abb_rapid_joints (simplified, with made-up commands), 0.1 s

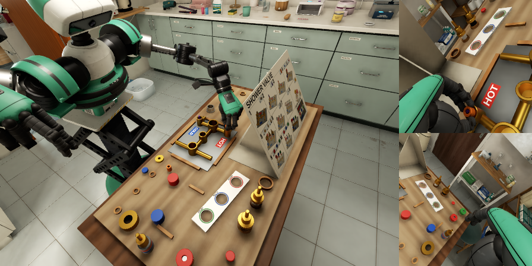R joints 58 137 -24 120 130 -63 5, 350 -411 359, 0 0 -100, 100 0 0, 96, tips 15 -12 123, 23 106 124, 6 106 125, -10 40 66, -21 39 60. L joints 76 30 -65 85 67 -64 3, 603 31 75, -1 0 -100, -70 72 0, 14, tips 15 -31 124, 25 -60 125, 6 -60 125, -10 -43 56, -22 -42 51. Torso joints 203. Base. Camera 738 -545 604, -30 66 -69, 94 34 -8
T_ROB_R: MoveAbsJ [58.0,137.1,-24.4,119.7,130.0,-63.4,4.8], v10, fine, tool0;
T_ROB_R: g_MoveTo 96.0;
T_ROB_R: Set_thumb [15.0,-12.3,123.0];
T_ROB_R: Set_index [23.2,105.5,124.3];
T_ROB_R: Set_middle [6.1,106.3,125.3];
T_ROB_R: Set_ring [-10.1,40.2,66.4];
T_ROB_R: Set_little [-21.4,39.1,60.0];
T_ROB_L: MoveAbsJ [76.2,30.0,-64.6,85.5,66.7,-63.6,3.4], v10, fine, tool0;
T_ROB_L: g_MoveTo 14.3;
T_ROB_L: Set_thumb [14.5,-30.8,124.4];
T_ROB_L: Set_index [24.7,-59.6,125.5];
T_ROB_L: Set_middle [5.6,-60.4,125.4];
T_ROB_L: Set_ring [-9.8,-42.7,55.8];
T_ROB_L: Set_little [-21.8,-41.9,51.0];
Set_torso [202.8];
Set_base [0.0,0.0,0.0];

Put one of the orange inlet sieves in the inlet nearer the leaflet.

T_ROB_R: MoveAbsJ [58.2,137.2,-24.4,119.6,130.1,-63.6,4.7], v10, fine, tool0;
T_ROB_R: Set_thumb [14.9,-12.0,123.1];
T_ROB_R: Set_index [22.6,105.6,124.3];
T_ROB_R: Set_middle [5.4,106.3,125.3];
T_ROB_R: Set_ring [-10.1,40.4,66.3];
T_ROB_R: Set_little [-21.1,38.7,60.2];
T_ROB_L: MoveAbsJ [78.7,29.6,-64.8,86.6,68.8,-65.5,3.2], v100, fine, tool0;
T_ROB_L: g_MoveTo 31.2;
T_ROB_L: Set_thumb [14.5,-24.8,124.4];
T_ROB_L: Set_index [23.7,-69.6,125.5];
T_ROB_L: Set_middle [5.6,-72.4,125.4];
T_ROB_L: Set_ring [-9.8,-41.7,59.8];
T_ROB_L: Set_little [-20.8,-39.9,54.0];
Set_base [-0.1,0.0,0.0];
